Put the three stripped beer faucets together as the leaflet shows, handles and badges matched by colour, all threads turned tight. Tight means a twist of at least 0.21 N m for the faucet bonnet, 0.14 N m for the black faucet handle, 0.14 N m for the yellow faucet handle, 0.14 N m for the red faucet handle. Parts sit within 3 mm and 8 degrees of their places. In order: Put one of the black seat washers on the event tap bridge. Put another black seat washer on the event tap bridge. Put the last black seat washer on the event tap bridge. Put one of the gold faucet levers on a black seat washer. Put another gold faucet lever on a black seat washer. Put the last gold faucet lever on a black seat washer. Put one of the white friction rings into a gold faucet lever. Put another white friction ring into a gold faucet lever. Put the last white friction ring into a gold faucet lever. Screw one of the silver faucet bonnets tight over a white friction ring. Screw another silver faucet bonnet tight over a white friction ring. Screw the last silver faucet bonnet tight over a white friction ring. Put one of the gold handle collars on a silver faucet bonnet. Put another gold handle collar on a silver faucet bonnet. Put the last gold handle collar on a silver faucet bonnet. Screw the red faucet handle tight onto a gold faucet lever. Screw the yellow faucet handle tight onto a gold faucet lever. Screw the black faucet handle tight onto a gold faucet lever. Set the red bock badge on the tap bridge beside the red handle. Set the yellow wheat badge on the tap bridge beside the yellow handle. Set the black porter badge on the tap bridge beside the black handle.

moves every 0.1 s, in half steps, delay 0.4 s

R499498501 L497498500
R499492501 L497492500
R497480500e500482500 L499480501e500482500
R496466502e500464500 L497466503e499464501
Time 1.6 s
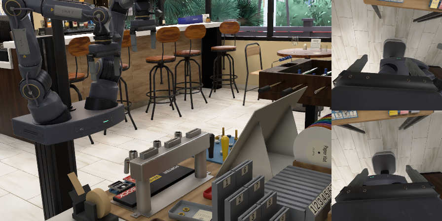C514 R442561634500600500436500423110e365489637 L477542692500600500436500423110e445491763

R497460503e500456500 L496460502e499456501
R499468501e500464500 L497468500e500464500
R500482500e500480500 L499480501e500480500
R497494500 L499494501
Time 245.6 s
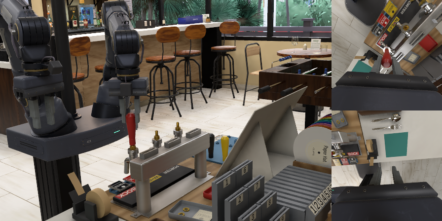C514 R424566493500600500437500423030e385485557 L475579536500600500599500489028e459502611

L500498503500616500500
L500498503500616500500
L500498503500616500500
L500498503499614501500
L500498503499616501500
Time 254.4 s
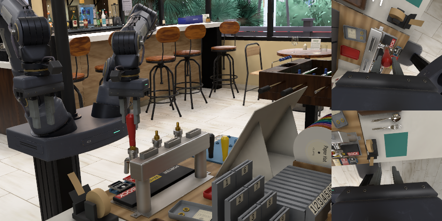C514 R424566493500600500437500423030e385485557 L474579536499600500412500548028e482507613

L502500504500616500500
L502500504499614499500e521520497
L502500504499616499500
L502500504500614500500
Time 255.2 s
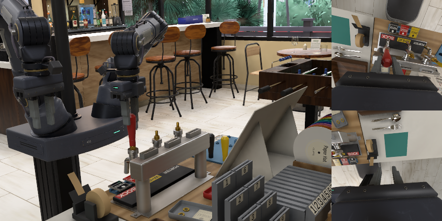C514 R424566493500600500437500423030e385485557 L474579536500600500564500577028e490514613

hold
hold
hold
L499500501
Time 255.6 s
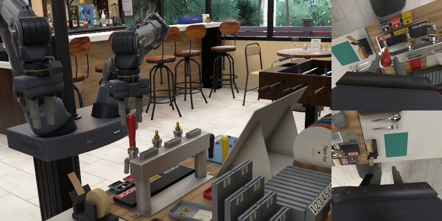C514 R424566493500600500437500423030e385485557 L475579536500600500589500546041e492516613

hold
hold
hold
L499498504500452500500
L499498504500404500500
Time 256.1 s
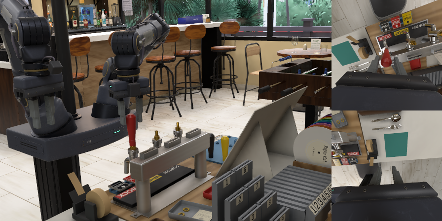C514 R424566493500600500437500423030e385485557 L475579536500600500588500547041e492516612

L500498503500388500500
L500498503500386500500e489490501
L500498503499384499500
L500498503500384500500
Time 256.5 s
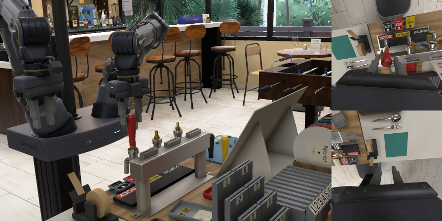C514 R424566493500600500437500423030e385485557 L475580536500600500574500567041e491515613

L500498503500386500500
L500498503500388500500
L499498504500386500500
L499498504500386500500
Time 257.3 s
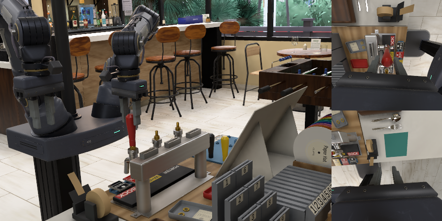C514 R424566493500600500437500423030e385485557 L475579536500600500422500563041e484509613

L500498503500386500500
L499498504500394500460
L499498504500432500500
hold
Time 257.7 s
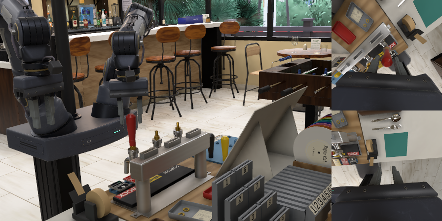C514 R424566493500600500437500423030e385485557 L475579536500600500402500480041e479506613

hold
L502500504500500500500
hold
hold
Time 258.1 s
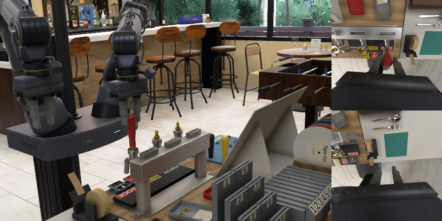C514 R424566493500600500437500423030e385485557 L475579536500600500432500427030e474504613

hold
L500500503499546499500
L500500503499592499500
L502500504500606500500
L500500503500606500500
L500500503500608500500
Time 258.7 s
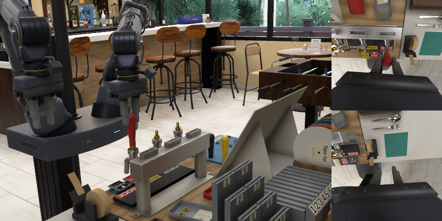C514 R424566493500600500437500423030e385485557 L474579536500600500428500430028e474504613

L500500503500608500500
L500500503500608500500
L500500503500606500500e525518498
L500500503500606500500
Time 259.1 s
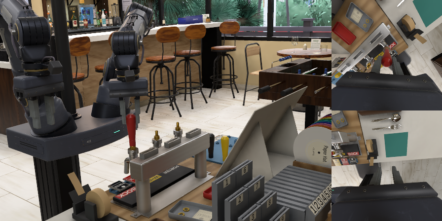C514 R424566493500600500437500423030e385485557 L475579536500600500400500502028e479506613

L502500504500600500500
L500500503500580500500
L500500503500564500500
L500500503500556500500
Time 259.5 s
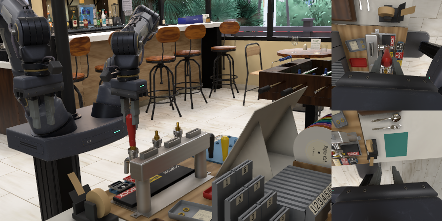C514 R424566493500600500437500423030e385485557 L475579536500600500433500575028e483509613

L500500503500558500500
L499500504500558500500
L499500504500558500500
L497500503500558500500
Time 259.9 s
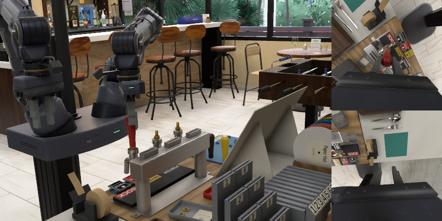C514 R424566493500600500437500423030e385485557 L475579536500600500483500599029e487511613

L496500504500558500500
L498500506500558500500
L499500504500554500500
L499500504500534500500
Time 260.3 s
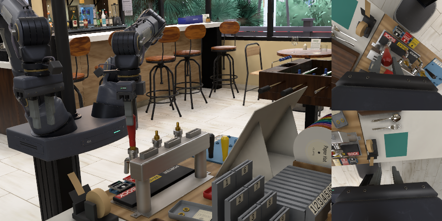C514 R424566492500600500437500423030e385485557 L475579536500600500523500597029e488512613

hold
L500500506500506500500
hold
hold
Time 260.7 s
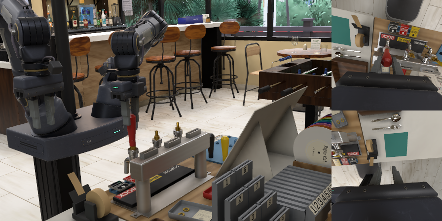C514 R424566493500600500437500423030e385485557 L475579536500600500558500582028e490514613

L499500504500502500513
hold
hold
hold
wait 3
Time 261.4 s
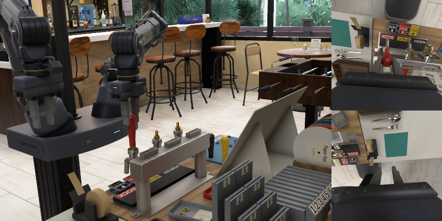C514 R424566493500600500437500423030e385485557 L475579536500600500560500580028e490514613

hold
L500478503
L502454504500498500500e497496503
L508428509500488500500
L520418520500470500500
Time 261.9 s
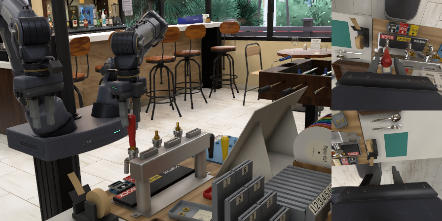C514 R424566493500600500437500423030e385485557 L475580536500600500560500580041e490514613

L545438543500446500500
L574468568500424500500
L594498583499408501500
L602520590500400500500
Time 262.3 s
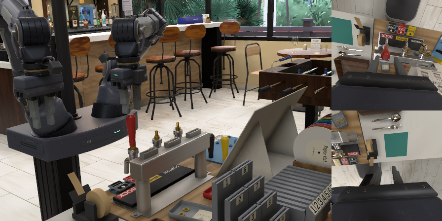C514 R424566493500600500437500423030e385485557 L476568537500600500554500584041e489512614

L598536589501398501500
L596544588501398501500
L597550586500398500500
L594554583500400500500
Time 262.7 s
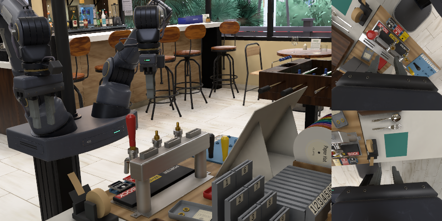C514 R424566493500600500437500423030e385485557 L493564552500600499497501600041e495503628

L592560584500400500500
L591564581500400500500
L591568581500398500500
L590572579500396500500
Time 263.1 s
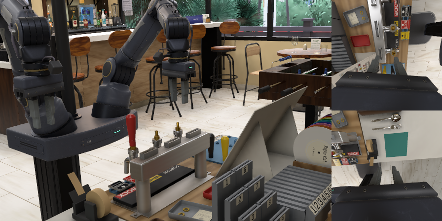C514 R424566493500600500437500423030e385485557 L514574571500600500427500569041e500498645

L585576575500398500500
L580580573500402500500e531528504
L568578562501412499500e534532498
L551570548501426499500e528530490
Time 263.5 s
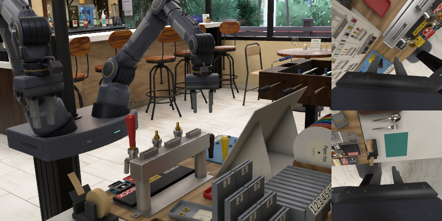C514 R424566493500600500437500423030e385485557 L534589588500600499400500498041e503498653

L532554531500452500500
L512534513500478500500
L505516507
hold
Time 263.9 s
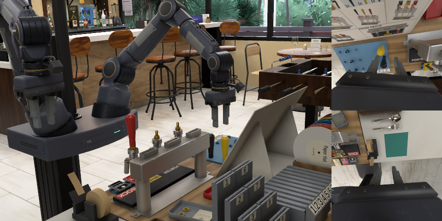C514 R425566493500600500437500423030e385485557 L550606603500600500425500434041e509503654

hold
L497498500
hold
hold
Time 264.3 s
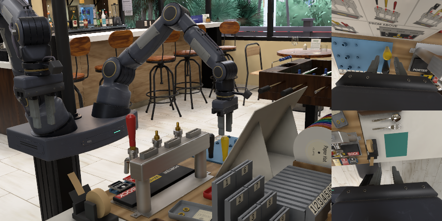C514 R424566493500600500437500423030e385485557 L554613606500600500437500422041e512507653

L497500500
hold
hold
hold
L497514500
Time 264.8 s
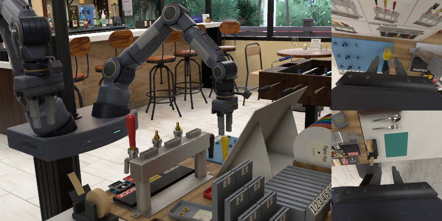C514 R424566493500600500437500423030e385485557 L553613606500600500437500422041e512507653

L497532500
L499540501
L499538501
L499526501499500499500
L499514501
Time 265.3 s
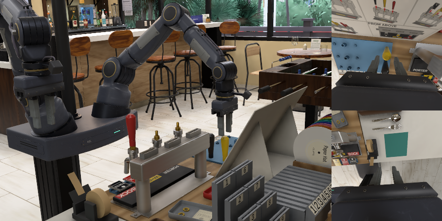C514 R424566493500600500437500423030e385485557 L553614605500600500437500422041e513507652

hold
hold
L499500501500500500460
hold
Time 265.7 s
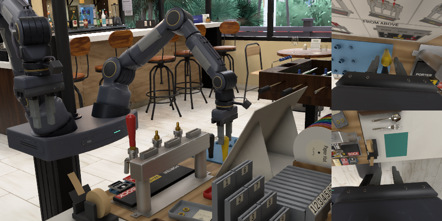C514 R425566493500600500437500423030e385485557 L553623605500600500437500422041e515511650

hold
hold
hold
hold
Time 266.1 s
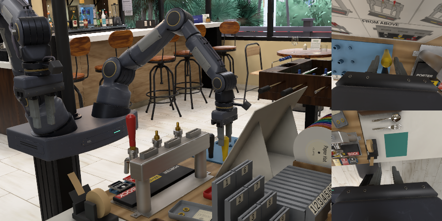C514 R424566493500600500437500423030e385485557 L553623605500600500437500422041e515512650

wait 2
L499478501
L499452501500498500500
L496414499500490500500
L488386492500476500500
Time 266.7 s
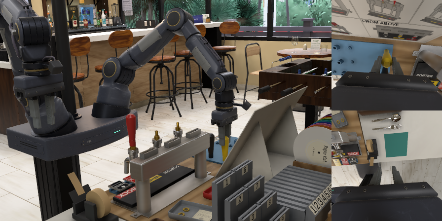C514 R424566493500600500437500423030e385485557 L553623605500600500437500422028e515512650

L467378477500450500500
L442384460500424500500
L423396442500410500500
L414414437501410501500
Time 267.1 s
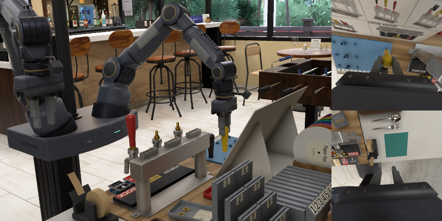C514 R425566493500600500437500423030e385485557 L553610605500600500441500419028e512506652

L406424431499408501500
L402432427499408501500
L399440424500408500500
L394448420500408500500
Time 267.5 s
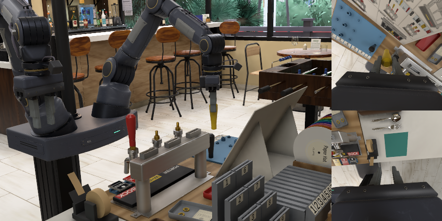C514 R424566493500600500437500423030e385485557 L540586595501600500495500400028e498494651

L393460422500410500500
L392468420499408501500
L403486428500418500500
L418504441500432500500e462514453
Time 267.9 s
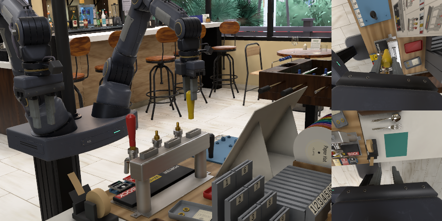C514 R424566493500600500437500423030e385485557 L518572578501600501559500420028e484488644

L450518466499456501500e480512469
L478522486497478500500
L494514498
L499504501
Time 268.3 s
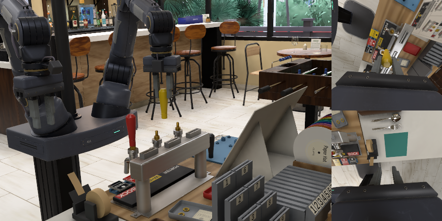C514 R424566492500600500437500423030e385485557 L495568559500600501597500476028e470489631

hold
hold
hold
hold
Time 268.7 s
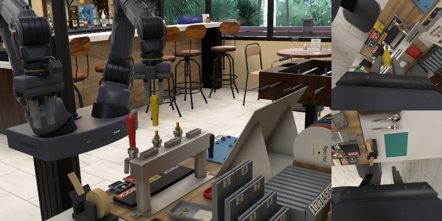C514 R424566493500600500437500423030e385485557 L492571557500600500599500486028e468490629

L502498504
L503498505
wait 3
L499512504
L499524504500500497500
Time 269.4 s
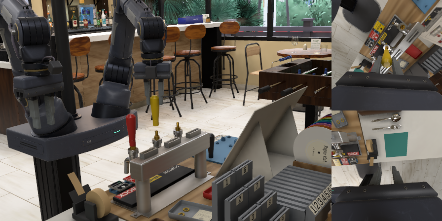C514 R424566493500600500437500423030e385485557 L492571557500600500599500485028e468490629

L500530503
L499528501
L500522503
L499512504
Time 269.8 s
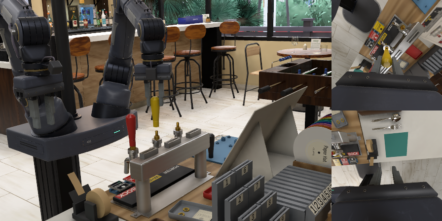C514 R424566493500600500437500423030e385485557 L492573557500600500599500485028e468490629

hold
hold
L500502503500546500500
L500502503500594500500
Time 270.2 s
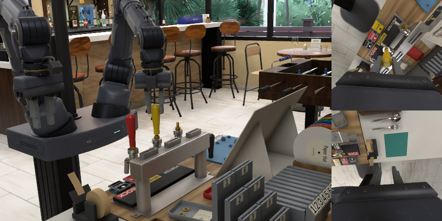C514 R424566493500600500437500423030e385485557 L492578557501600500599499485028e468491627

L500502503500610500500
L500502503500612500500
L500502503500614500500
L500502503500612500500
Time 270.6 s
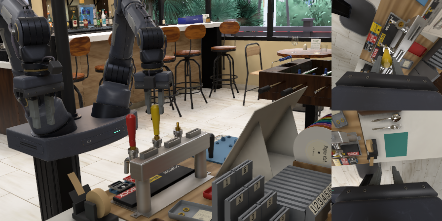C514 R424566493500600500437500423030e385485557 L492579557501600500593499463028e469491627

L500502503500614500500
L500502503500614500500
L500502503500612500500
L500502503500610500500e539514508
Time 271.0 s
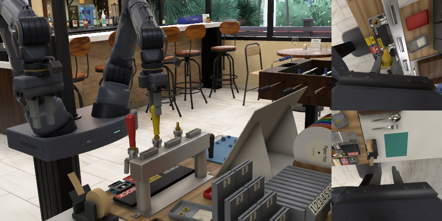C514 R424566493500600500437500423030e385485557 L492579557501600499535499406028e476492629

L500502503500614500500
L502502504500614500500
L500502503500614500500
L500502503500614500500
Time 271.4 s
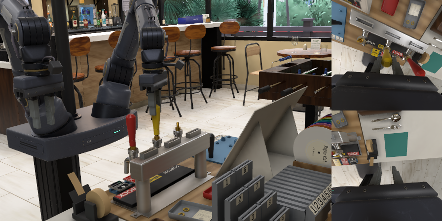C514 R424566493500600500437500423030e385485557 L492579557500600499453499412028e482494631

L500502503500612500500
L500502503500614500500
L500502503500612500500
L500502503500612500500
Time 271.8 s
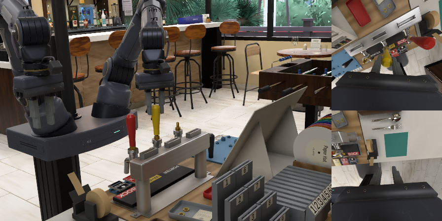C514 R424566493500600500437500423030e385485557 L492579557499600499403499477028e490497633

L500502503500614500500
L500502503499614499500
L500502503499612499500
L500502503500614500500e528526498
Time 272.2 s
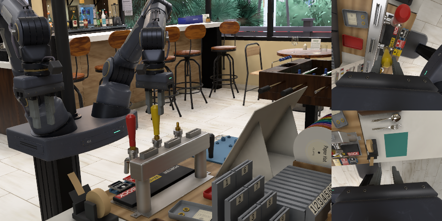C514 R424566493500600500437500423030e385485557 L492579557499600501418499557028e495500633

L500502503500612500500
L500502503499610501500
L500502503499612501500
L500502503500606500513
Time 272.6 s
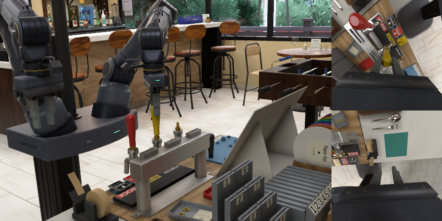C514 R424566493500600500437500423030e385485557 L492579557500600501489499599028e500504633

L500502503500564500500
L500502503500526500500
hold
hold
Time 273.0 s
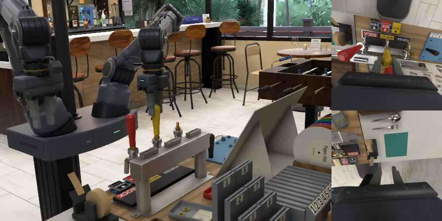C514 R424566493500600500437500423030e385485557 L492579557501600501572499570028e505509633

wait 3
L500498503499452501500
L500498503499402501500e487486502
L497496503500384500500
L497496503500384500500
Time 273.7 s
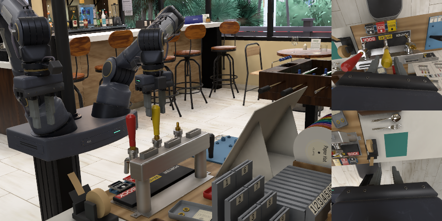C514 R424566493500600500437500423030e385485557 L492579557501600501579499561041e506510633

L500498503500386500500
L500498503500386500500
L500498503500386500500e482486500
L500498503500386500500
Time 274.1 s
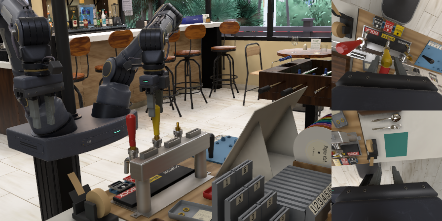C514 R424566493500600500437500423030e385485557 L492579557500600501532499595041e503507633

L500498503500384500500
L497498503500382500500
L499498504500386500500
L500498503500384500500
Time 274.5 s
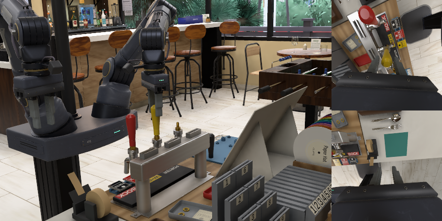C514 R424566493500600500437500423030e385485557 L492579557499600500449499586041e498503633

L500498503500386500500
L500498503500386500500
L500498503500386500500
L499498504500388500500e477490493
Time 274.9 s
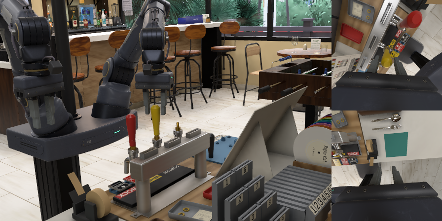C514 R424566493500600500437500423030e385485557 L492579557499600500401499515041e493499633

L499498504500386500500
L500498503500386500500
L500498503500384500500
L500498503500386500500
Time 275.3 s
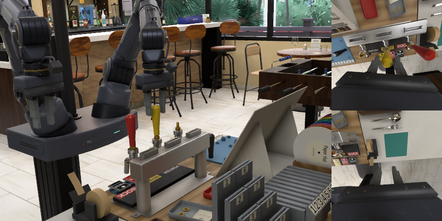C514 R424566493500600500437500423030e385485557 L492579557500600499425499433041e486495632

L500498503500384500500
L499498501500386500500
L499498501500384500500
L500498503500386500500
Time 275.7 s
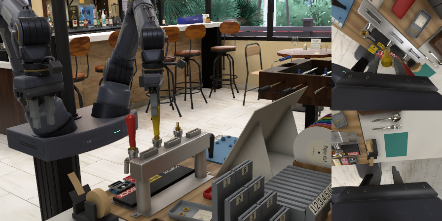C514 R424566493500600500437500423030e385485557 L492579557500600500502500400041e480493630

L500498503500386500500e475498492
L499498504500392500460
L500498503500434500500
L500500503
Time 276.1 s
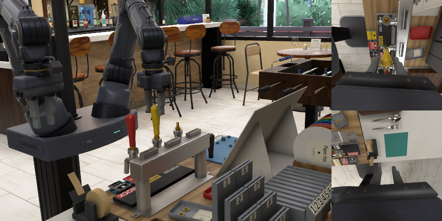C514 R424566493500600500437500423030e385485557 L492579557500600501578500438041e473492628

hold
L500500503499500499500
hold
hold
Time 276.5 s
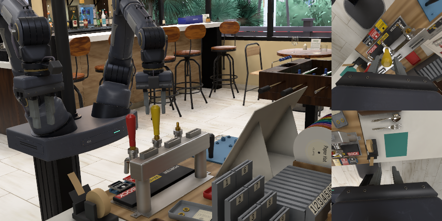C514 R424566493500600500437500423030e385485557 L492578557500600501600500505031e468491626

L500500503500550500500
L500500503500598500500
L502500504500614500500
L502500504500612500500
